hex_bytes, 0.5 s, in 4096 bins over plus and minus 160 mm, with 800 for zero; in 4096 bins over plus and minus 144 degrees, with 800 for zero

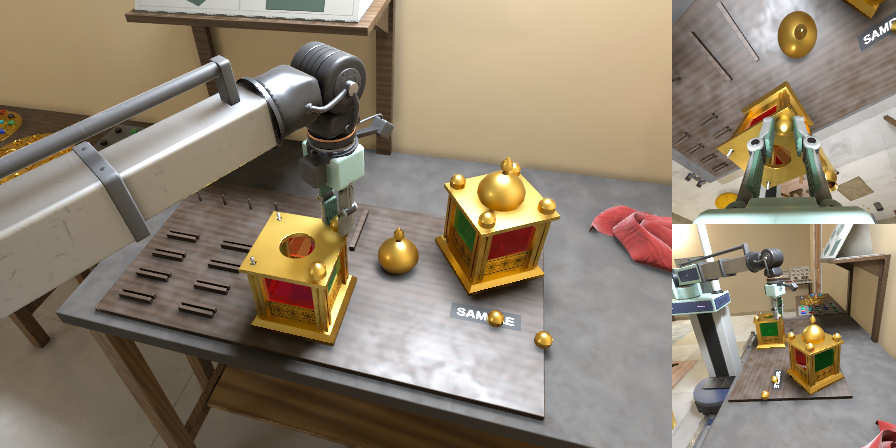R -26 485 547, 0 100 0, 67 0 -74, 24. Camera 659, -4 67 74, 100 6 0

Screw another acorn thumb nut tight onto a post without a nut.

800800800800802B57D03
